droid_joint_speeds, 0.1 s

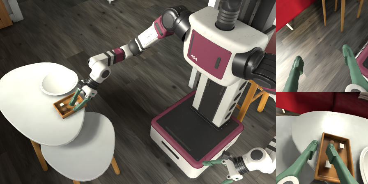R joints 12 37 87 -144 45 1, 558 -334 517, 80 1 -59, 1 -100 1, 23. L joints -35 32 99 -90 35 -83, 284 269 428, 65 -43 -63, -58 -81 -5, 100. Torso joints 409. Camera 758 378 1392, -42 -51 -75, -78 63 1

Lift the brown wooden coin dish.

[0.05, -0.16, -0.29, -0.01, -0.20, -0.21, 0.77, 0.00, 0.00, 0.00, 0.00, 0.00, 0.00, 0.00, 0.000]
